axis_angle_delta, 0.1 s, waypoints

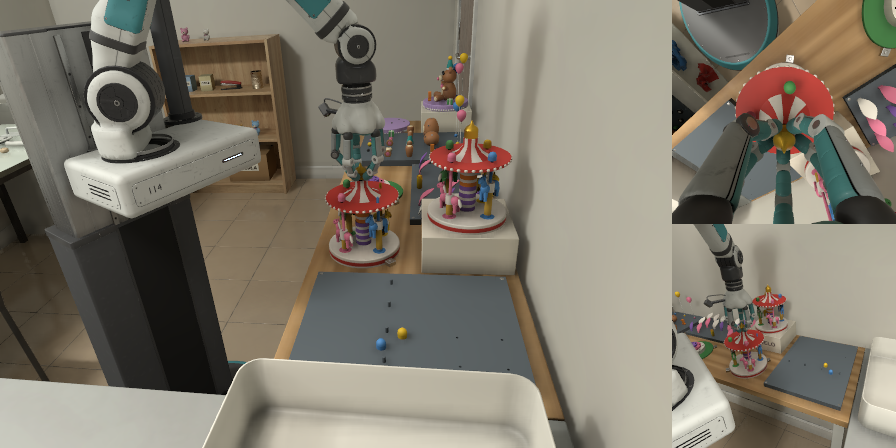R 366 298 172, 0 -1 -100, 89 45 0, 20, tips 0 -17 147, 17 -5 147, 11 15 147, -11 14 146, -17 -7 146. Base. Camera 908 -453 533, -56 69 -46, 79 61 -7

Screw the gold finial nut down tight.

position: 0.2 0.1 0.1; rotation: 0.00 -0.01 -1.00 48.8; gripper: 0.6; thumb: 0.0 1.3 -0.7; index: -1.9 0.5 -1.1; middle: -1.3 -1.5 -1.1; ring: 1.2 -1.4 -1.0; little: 1.5 0.8 -1.0
base: 0.0 0.0 0.0
